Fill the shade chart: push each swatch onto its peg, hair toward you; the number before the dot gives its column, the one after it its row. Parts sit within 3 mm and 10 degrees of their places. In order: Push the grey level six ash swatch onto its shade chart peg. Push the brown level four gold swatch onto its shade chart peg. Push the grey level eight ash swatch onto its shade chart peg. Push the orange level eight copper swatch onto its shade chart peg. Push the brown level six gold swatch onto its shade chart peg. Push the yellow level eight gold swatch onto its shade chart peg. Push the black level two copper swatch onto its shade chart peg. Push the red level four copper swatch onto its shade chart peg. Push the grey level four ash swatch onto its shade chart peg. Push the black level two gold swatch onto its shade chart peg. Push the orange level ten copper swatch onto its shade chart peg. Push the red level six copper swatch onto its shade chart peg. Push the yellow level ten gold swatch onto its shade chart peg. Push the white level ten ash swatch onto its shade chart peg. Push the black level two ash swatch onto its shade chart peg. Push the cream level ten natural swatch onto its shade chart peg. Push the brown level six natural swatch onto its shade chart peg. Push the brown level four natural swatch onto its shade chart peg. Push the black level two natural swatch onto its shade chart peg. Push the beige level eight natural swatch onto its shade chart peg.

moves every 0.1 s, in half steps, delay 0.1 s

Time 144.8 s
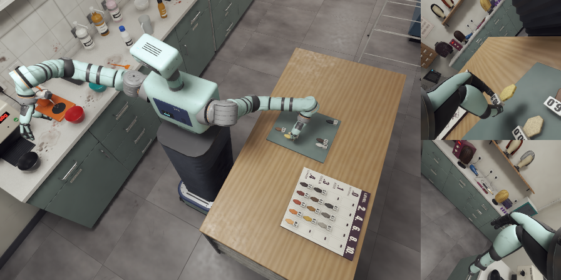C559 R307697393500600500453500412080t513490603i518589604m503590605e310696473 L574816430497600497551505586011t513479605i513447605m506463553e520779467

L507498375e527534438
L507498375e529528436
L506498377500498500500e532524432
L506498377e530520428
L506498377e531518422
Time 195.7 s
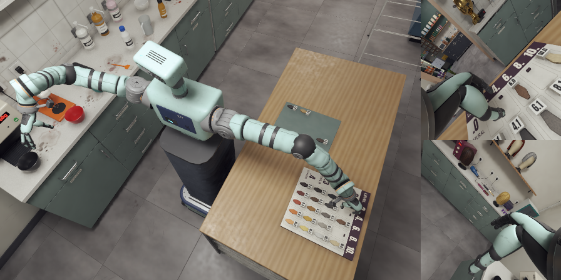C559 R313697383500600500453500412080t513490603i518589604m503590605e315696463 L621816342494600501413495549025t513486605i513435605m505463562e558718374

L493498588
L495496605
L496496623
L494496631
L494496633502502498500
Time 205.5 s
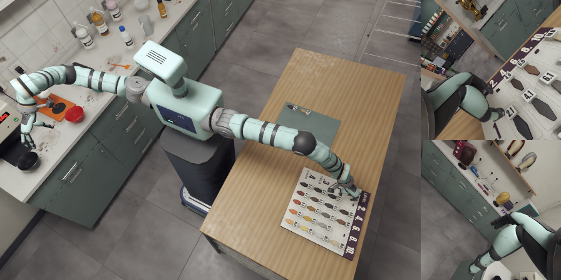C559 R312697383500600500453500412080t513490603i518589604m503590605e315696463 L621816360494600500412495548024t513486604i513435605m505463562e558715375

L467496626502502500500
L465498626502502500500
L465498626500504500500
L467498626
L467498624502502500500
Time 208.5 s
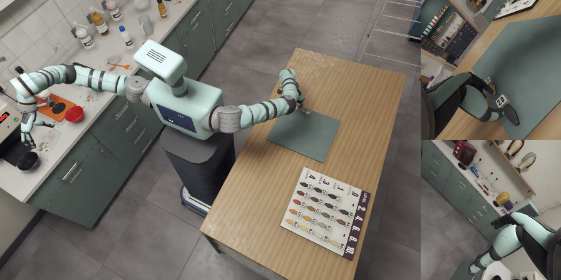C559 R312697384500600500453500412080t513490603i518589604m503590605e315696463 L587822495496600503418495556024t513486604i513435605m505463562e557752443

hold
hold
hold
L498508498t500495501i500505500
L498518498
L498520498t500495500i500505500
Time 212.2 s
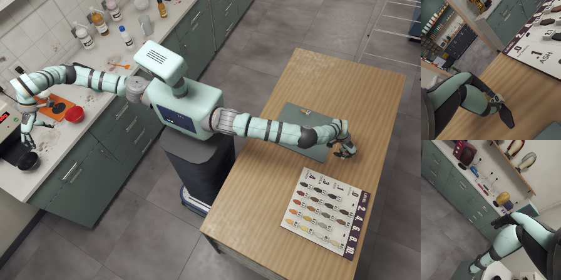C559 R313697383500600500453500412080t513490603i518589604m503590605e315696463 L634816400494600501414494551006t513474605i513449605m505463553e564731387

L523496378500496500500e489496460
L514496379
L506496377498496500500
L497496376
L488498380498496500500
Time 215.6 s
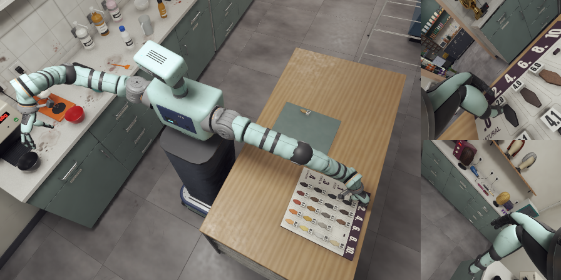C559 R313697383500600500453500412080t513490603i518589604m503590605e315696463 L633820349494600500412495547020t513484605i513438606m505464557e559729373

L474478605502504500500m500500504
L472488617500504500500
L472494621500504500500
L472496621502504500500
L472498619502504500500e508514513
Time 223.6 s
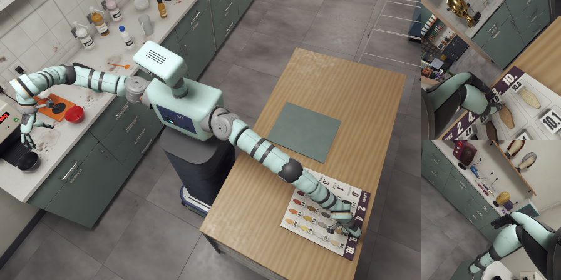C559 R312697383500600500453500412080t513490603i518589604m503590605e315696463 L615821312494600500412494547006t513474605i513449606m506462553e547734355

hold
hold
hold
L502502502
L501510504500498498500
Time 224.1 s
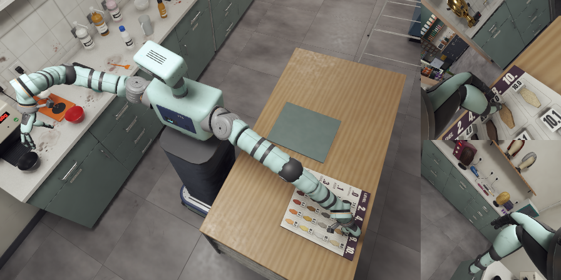C559 R312697383500600500453500412080t513490603i518589604m503590605e315696463 L615821313494600500412494547006t513474605i513449606m506462552e547734355

L499512504
L500512502
L500512502
L500512502
hold
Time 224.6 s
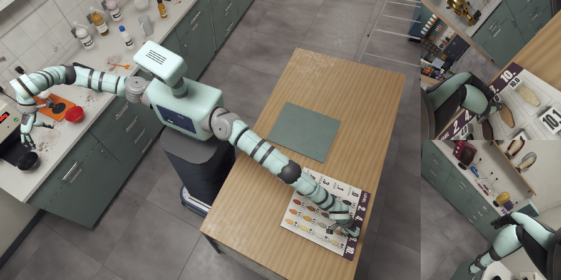C559 R312697383500600500453500412080t513490603i518589604m503590605e315696463 L615826313495600500411495546006t513474605i513449606m506462552e546739355

hold
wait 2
Lt500493498i501507498
L500498502t500499500i500500501
L500496502t500501500i500499500
L499494504t500502500i500499499
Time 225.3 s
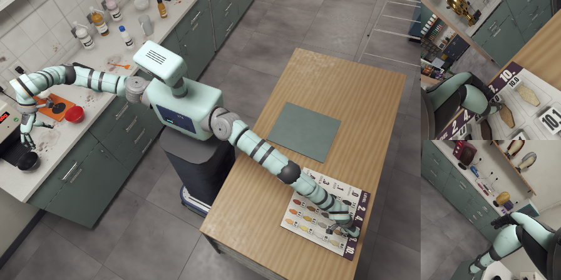C559 R312697383500600500453500412080t513490603i518589604m503590605e315696463 L615826313495600500411495546008t513475605i513447607m506462552e546739355

L499488504t500502500i500498499
L499480504t500503500i500497500
L501466506t500507500i500492500m500501504
L499456516t500510499i500489499m500501503
L500454551t500507499i500492499m500501507
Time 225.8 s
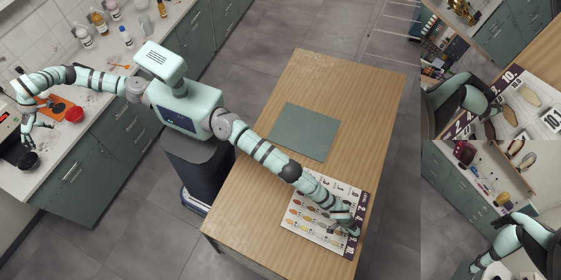C559 R312697383500600500453500412080t513490603i518589604m503590605e315696463 L615821314495600500411495546016t513481605i513441606m506463554e547731356

L501460579500502500500
L499472569m500500505
L498486546m500499503
L501492533
L501494529
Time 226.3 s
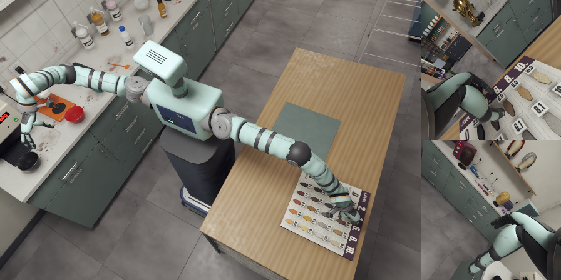C559 R312697383500600500453500412080t513490603i518589604m503590605e315696463 L615814328495600500412496547024t513486604i513435605m506463561e553717366

L500494526500502500500
L501492529
L501490531e512484524
L498492524e509488520
L500494514e504494511
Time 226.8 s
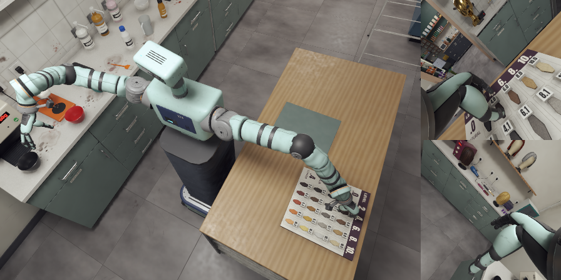C559 R312697383500600500453500412080t513490603i518589604m503590605e315696463 L616813335495600501412495547024t513486604i513435605m506463562e556714372

L499496506e503498505
hold
L498498502
hold
hold
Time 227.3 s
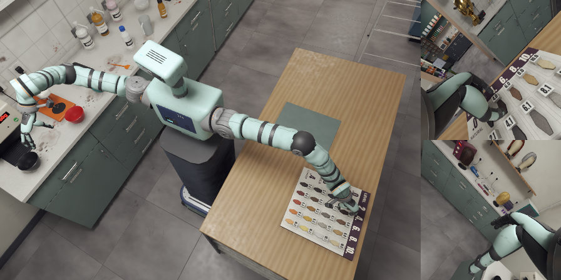C559 R312697383500600500453500412080t513490603i518589604m503590605e315696463 L616813336495600501412495547024t513486604i513435605m506463562e556714372

L499496516500500500500
L499494532502502502500
L497492554500506500500
L500490575496508497500
L503488602497510495500
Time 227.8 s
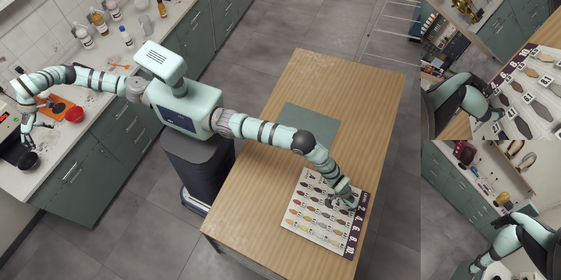C559 R312697383500600500453500412080t513490603i518589604m503590605e315696463 L616813344493600502413493550024t513486604i513435605m506463562e556711373

L502488620499512496500
L501488628500512498500
L500488632500512498500
L500488630500514498500
L500488630500514498500
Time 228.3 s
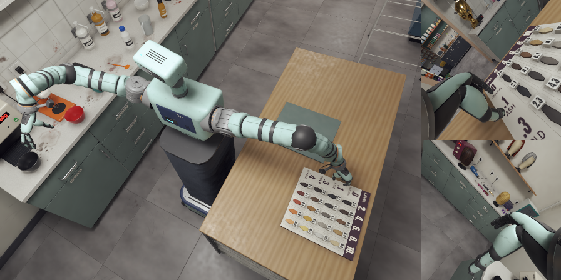C559 R312697383500600500453500412080t513490603i518589604m503590605e315696463 L617810377497600501419497559024t513486604i513435605m506463562e558711377

L500490630500512500500e524532539
L501490628498512500500
L500486630498512498500
L498488630498512498500
L500490620500512498500
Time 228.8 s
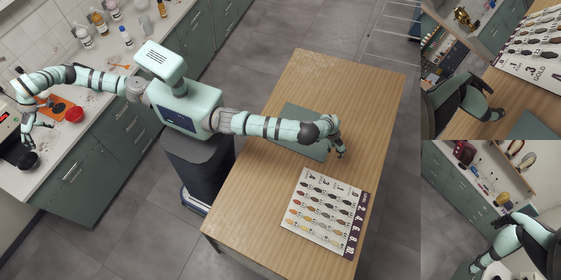C559 R313697383500600500453500412080t513490603i518589604m503590605e315696463 L618808413498600501427498569024t513486604i513435605m506463562e565722391

L500490606500510498500
L499492579498506498500
L498494550498504500500
L498494522500502500500
L499496506
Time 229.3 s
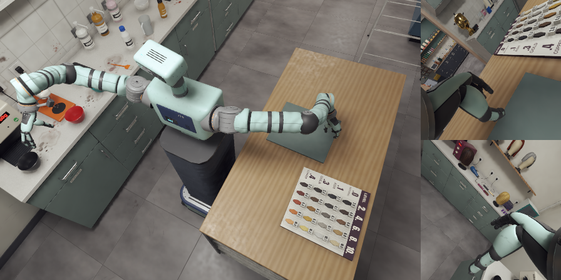C559 R313697384500600500453500412080t513490603i518589604m503590605e315696463 L619806435499600500432500574024t513486604i513435605m506463562e568728404

hold
hold
hold
hold
L498498498
L499498496
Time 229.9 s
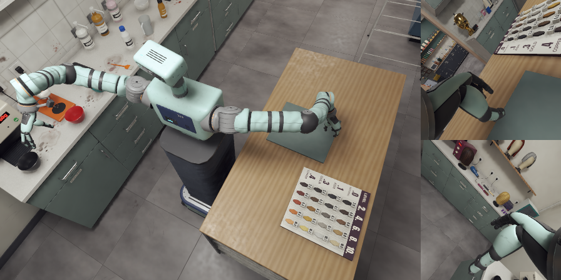C559 R313697383500600500453500412080t513490603i518589604m503590605e315696463 L619806436499600500432499574024t513486604i513435605m506463562e568728404

hold
hold
hold
hold
hold
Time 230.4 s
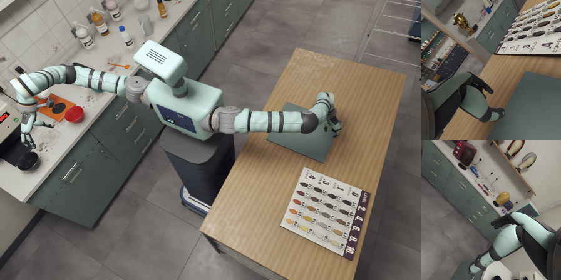C559 R313697383500600500453500412080t513490603i518589604m503590605e315696463 L619806435499600500432499574024t513486604i513435605m506463562e568728403

hold
hold
hold
hold
hold
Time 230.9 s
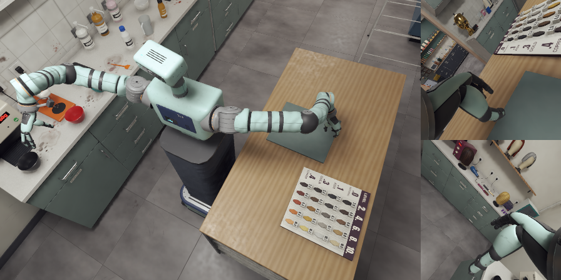C559 R313697383500600500453500412080t513490603i518589604m503590605e315696463 L619806435499600500432499574024t513486604i513435605m506463562e568728403

done
